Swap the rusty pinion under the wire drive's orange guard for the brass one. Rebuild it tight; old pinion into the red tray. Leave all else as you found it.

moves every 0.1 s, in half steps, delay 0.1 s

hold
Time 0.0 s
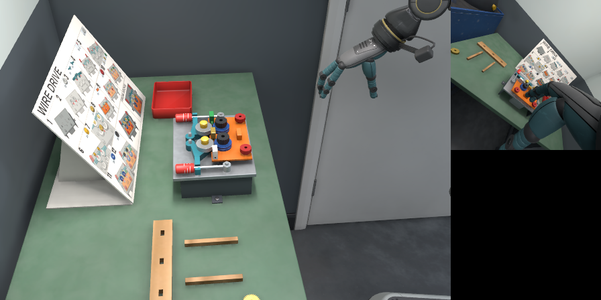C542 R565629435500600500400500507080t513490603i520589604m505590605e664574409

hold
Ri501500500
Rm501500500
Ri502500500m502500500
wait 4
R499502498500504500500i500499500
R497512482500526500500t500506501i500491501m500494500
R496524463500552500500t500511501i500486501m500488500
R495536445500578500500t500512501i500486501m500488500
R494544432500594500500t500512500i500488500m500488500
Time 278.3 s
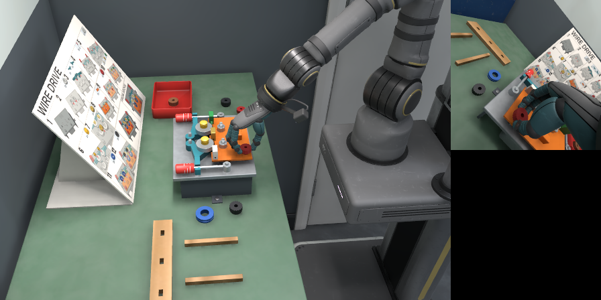C542 R516668439501600500400501503018t512524604i520555605m505555605e604583469

R498504501501644502500
R498502501501658502500
R498504501501664502500
R498504501501668502500t504521493m499491496
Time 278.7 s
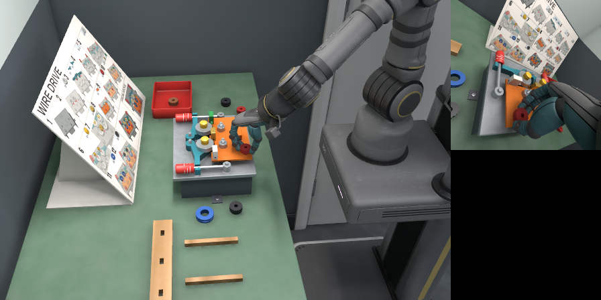C542 R515668439501600499432501573018t512524605i520554605m505555605e592583459

R499504502502668501500e385534428
R499504502502668499500
R500502500502668499500
R500502500502668499500
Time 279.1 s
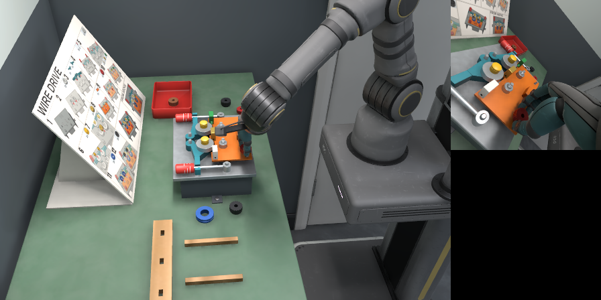C542 R515668439499600499514501599017t512524605i520554605m504554604e575588450

R500502500501664498500
R500502500501626496500
R500502500501578496500
hold
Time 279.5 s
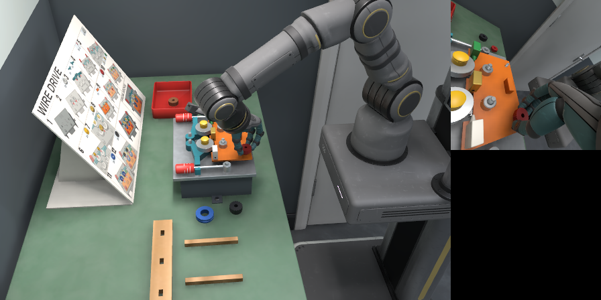C542 R515668439500600501576500565017t513524605i520554605m504554604e565594447

hold
R500502500498506499500m501493497
hold
hold
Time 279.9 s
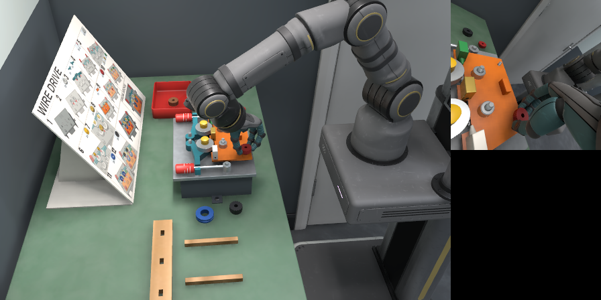C542 R515668439500600501580499560018t513524605i520554605m505554604e564595447

R499500502500500500500
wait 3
Rt503520493i499491497m499493498
Rt501510497i499496499m500496499
R500502500498490499500t500499500i500501500m501500500
R500502500498450499500m501501500
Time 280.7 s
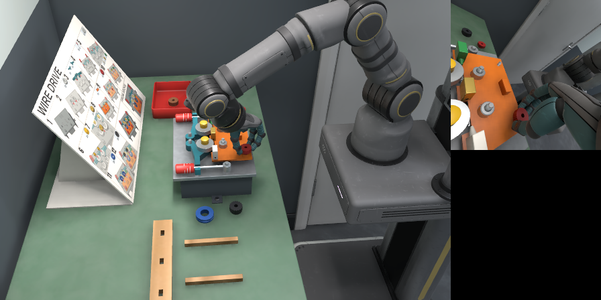C542 R515668439500600501580499560019t512523605i520554605m505555605e564595447

R500502500498402499500t500499500i500502500m500502500
R500500500498362499500t500499500i500502500m500502500
R500498500498344499500t500497500i500504500m500503500
R501496498500336500500t500496500i500504500m500505500
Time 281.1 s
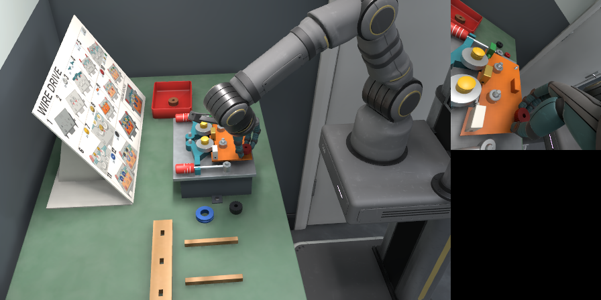C542 R515669439500600500533500594024t513520605i520557605m506557605e572590448

R501496498500332500500t500496499m500503500
R501496498502330501500t500498499i500502500
R501496498502330501500
R502496499502332501500t500501500
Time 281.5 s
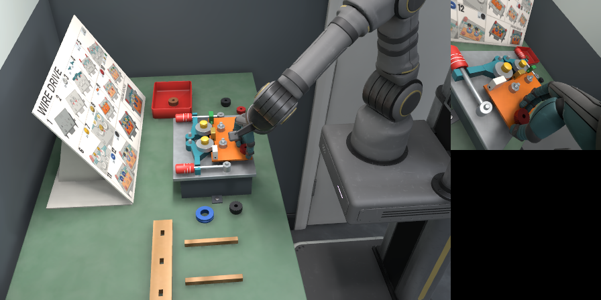C542 R515669439500600500448500585031t513517604i520560605m506561605e588584457

R502498501502336501500
R504498501500350500500
R502498501499364502500
R500496500499378502500
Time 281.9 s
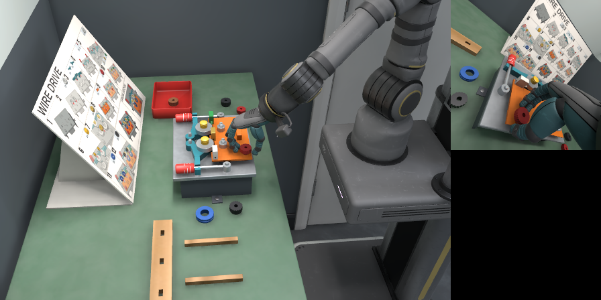C542 R516669439502600501402501519030t513518604i520561605m506561605e602583467

R498494501499386504500
R495494503497392503500
R493494504497392503500e459528626
R495496503498380501500
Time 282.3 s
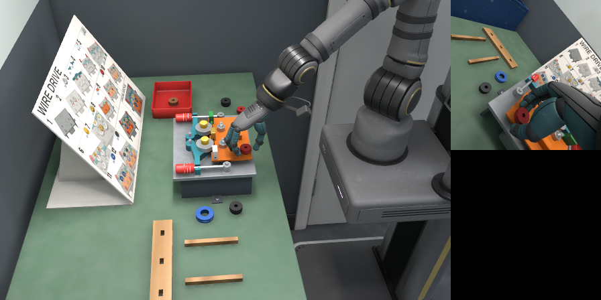C542 R515668439500600500408500461030t513518604i520561605m506561605e602584479

R498504501500366500500
R499510502501352498500
R500516500501342498500e356632636
R500514500501336498500
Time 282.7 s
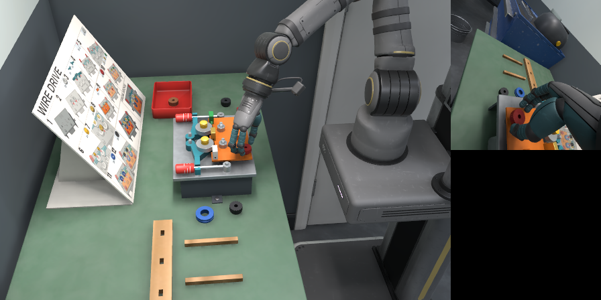C542 R515667439499600500459500409030t513518604i520561605m506561605e587598505

R500512500501334498500
R500510500501332498500
R499506502501332498500
R499502502501332498500
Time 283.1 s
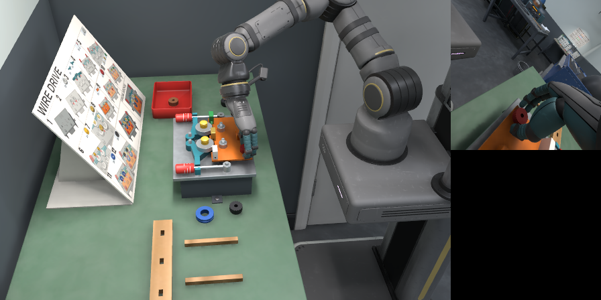C542 R515669439500600500545500411030t513518604i520561605m506561605e563616509

R499500502501334498500e389540407
R498498499500370500500e424512414
R498496499500418500500
hold
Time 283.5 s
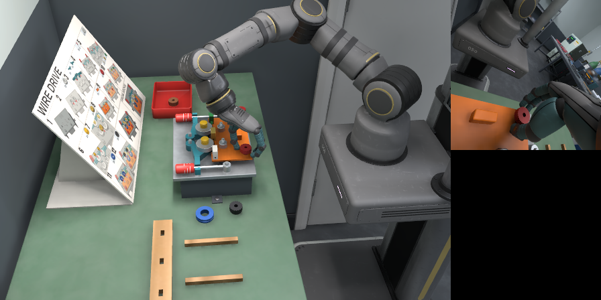C542 R515669439501600499593499464030t513518604i520561605m506561605e549621496

hold
R500496500
R500496500502498501500
hold
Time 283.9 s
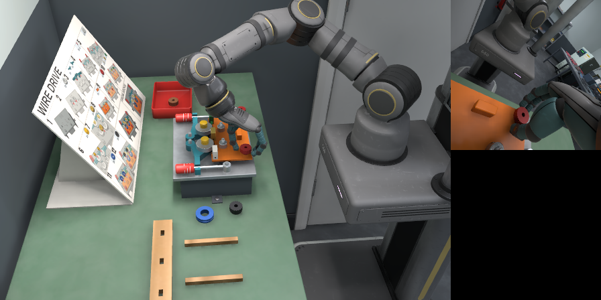C542 R515669439500600499595499470030t513518604i520561605m506561605e548620495

hold
Ri500499500
Rt500504500i500495500m500496500
hold
Ri500495500m500496500
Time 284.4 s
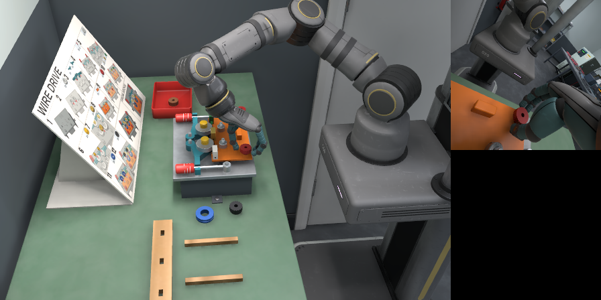C542 R515668439500600500596500471026t513520604i520558605m506559605e548620495

Rt500504500i500495500m500496500
R499500502500508500500i501500500m500496500
R499500502500546500500t500499500i500499500m499500500
R499500502500590500500t500508498i499495499m499497499
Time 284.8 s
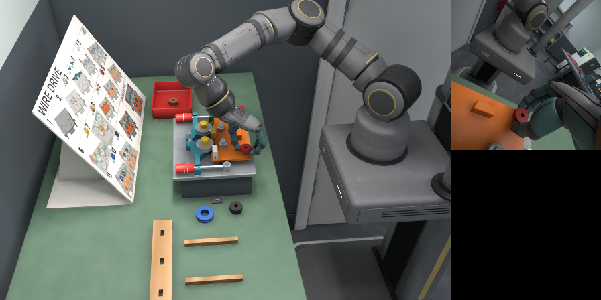C542 R515668439500600500595500468021t513522604i520556606m506556605e549620496

R499500502500626500500t502517495i498490497m499493497
R500500500498644499500t502523492i498487496m500489496
R500498500498650499500t503522492m500490496
R500498500498654499500t503523492i498487496m500489496
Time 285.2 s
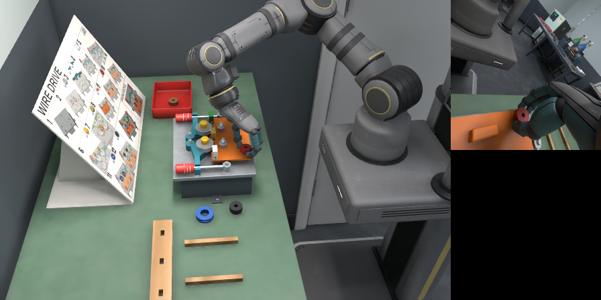C542 R515669439500600501558501419018t512524604i520554605m505554605e562614506

R500498500498654499500
R500498500498656501500
R498498499498654501500
R498498499498652501500
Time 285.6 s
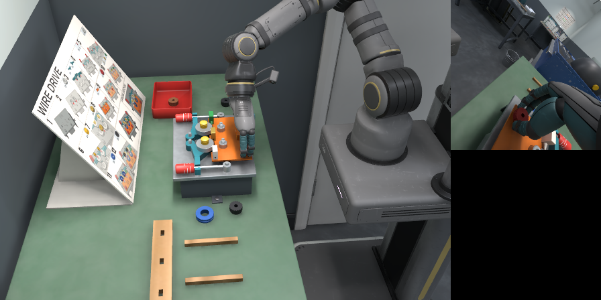C542 R515668439500600501480501402018t512523604i520554605m505554605e584599505

R498500501498642499500
R499502502498630499500e592424355
R499504502498620499500e569450365
R500504500498612499500
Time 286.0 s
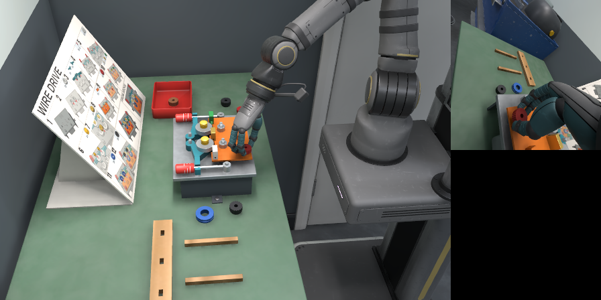C542 R515668439500600501419500442018t512524604i520554605m505554605e600585483

R500504500498610499500
R500506500498614499500
R500504500500624500500
R498502501499636502500
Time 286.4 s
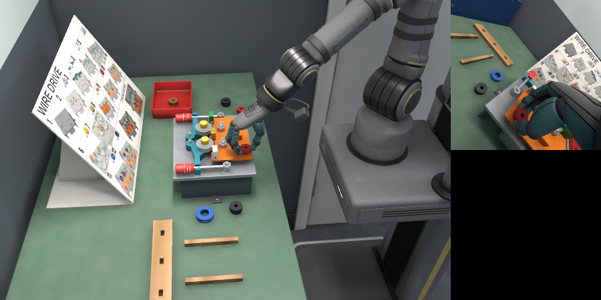C542 R515668439501600500400501497017t512524604i520554606m505554605e603583468

R498502501501646502500
R498502501501652504500
R498502501503654503500
R500502500501654502500
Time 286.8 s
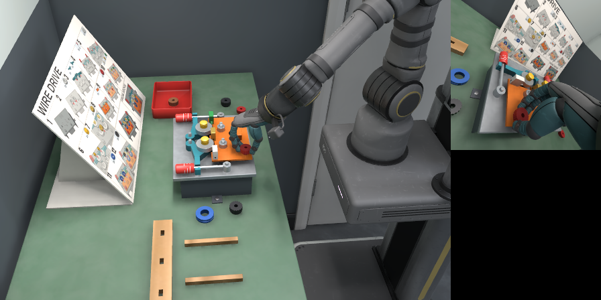C542 R515668439501600499426501567017t512524604i520554605m505554605e592583459

R500502500502654501500t505523491e391532436
R500502500502656499500
R500502500502656499500
R500502500501648498500
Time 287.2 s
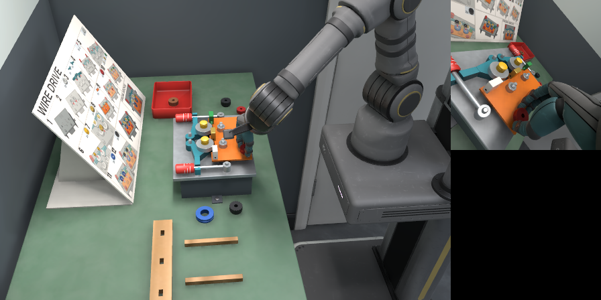C542 R515669439499600499499501600017t512524604i520553605m505554605e576588450

R500502500501628498500
R500502500501610498500
R500500500501596498500
R500500500499590498500
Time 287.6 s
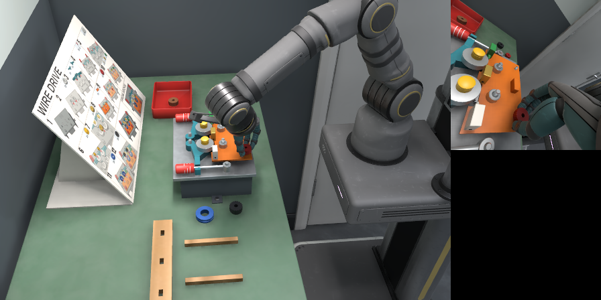C542 R515669439499600501562500578017t512523604i520553605m505554605e566593448

R500502500499588498500e472518494
R500502500499578498500e486516477
R500500500498556499500
hold
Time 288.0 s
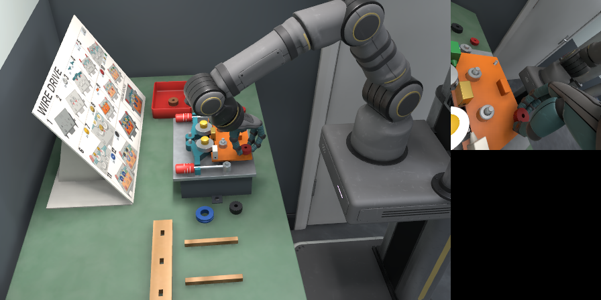C542 R515669439500600501590499544017t510523604i520553605m505554605e563596446

R501500498t509524492
hold
hold
hold
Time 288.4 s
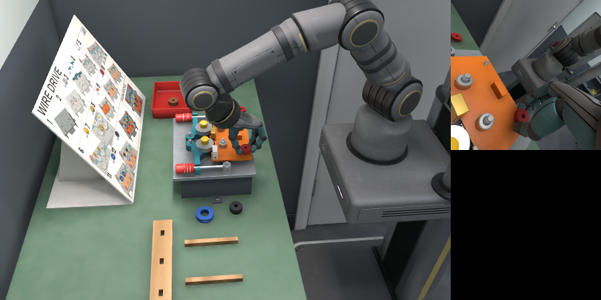C542 R515669439500600500593500536017t510523604i520553605m506554605e563596445

R499500502500500500500t510524491
hold
hold
hold
R500500500t509519494i498491497m499492497
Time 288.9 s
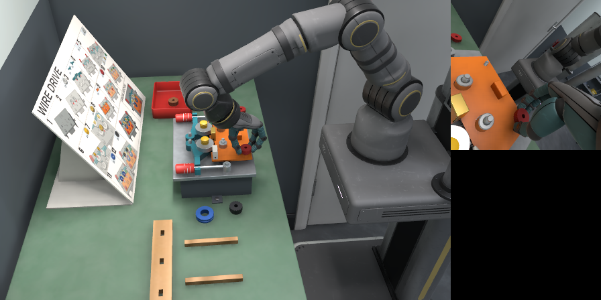C542 R515669439500600501593500536018t510523604i520553605m505555605e563596445

R501500498498500499500t503506499i499497499m500497499
Rt500499500i500501500m500501500
Rt500499500i500502500
Rt500499500i500502500m500502500
Rt501498500i500502500m500502500
R501494498t501495500i500506500m500506500
R500486500t502493500i499509500m500507500
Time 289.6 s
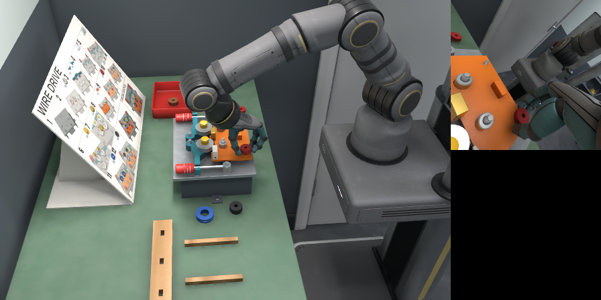C542 R515669439500600500593500536024t509520604i521556605m505557605e563596445

R499466504500498500500t502495500i499507500m500505500
R499448510500494500500t502498500
R499448527500482500500
R499460548500464500500
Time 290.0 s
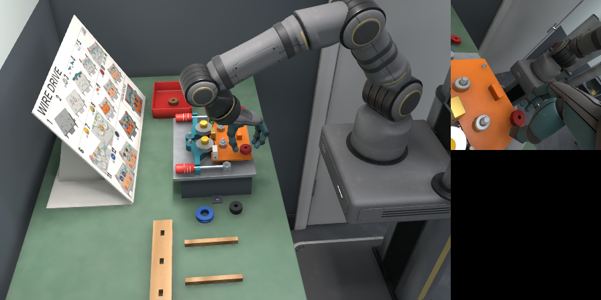C542 R515664440500600500593500537035t512515604i520563605m505563605e565594446

R500484583500438500500
R499502616500412500500t501500500
R500516648500388500500
R498524670500370500500
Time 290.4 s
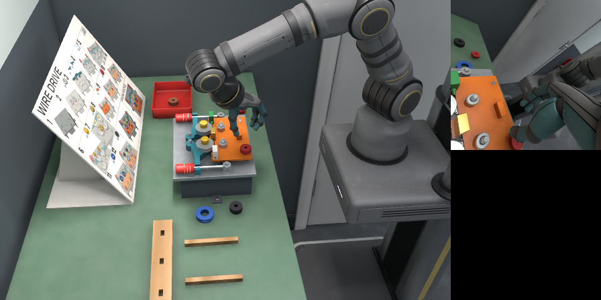C542 R515661452500600500576501565035t512515604i520564605m505563605e571590451

R499528682502358499500
R500530687502354499500
R501530683502356499500
R502532673502364501500
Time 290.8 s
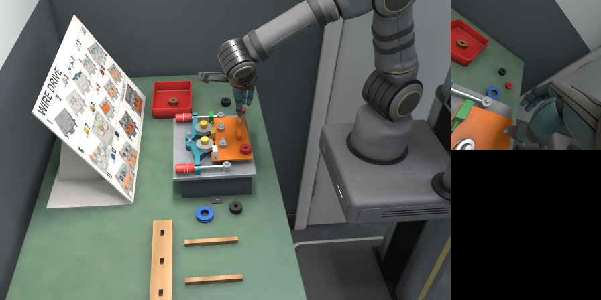C542 R515665480500600499513501599035t513515604i520564605m505563605e586583461

R503542644502382501500
R504554613502406501500
R503568578502434501500
R501576548501460502500
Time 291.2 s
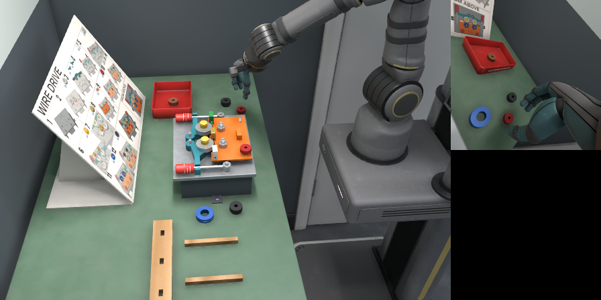C542 R515672502501600500454501589035t513515604i520564605m505563605e593582467

R501564525501478502500
R501544511
hold
hold
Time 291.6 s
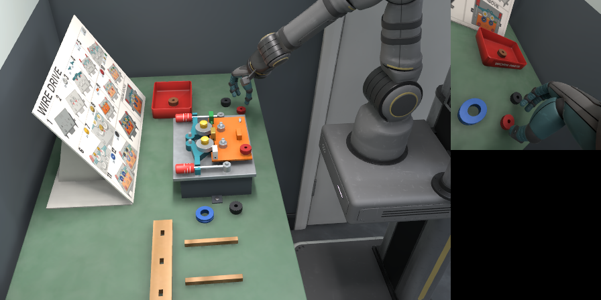C542 R515681506500600500443500582035t513515604i520564605m505563605e588583466

hold
hold
hold
R498514501
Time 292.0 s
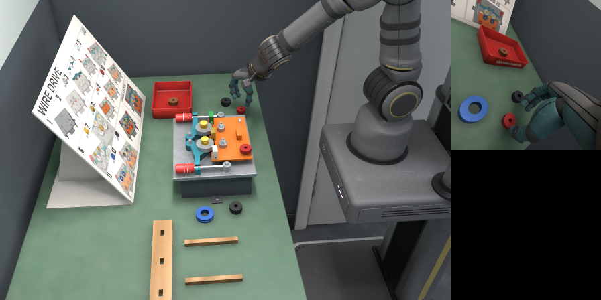C542 R515682506500600501443499582035t513515604i520564605m505563605e588583466

R496528501
R496540499
R498542499
R498538499
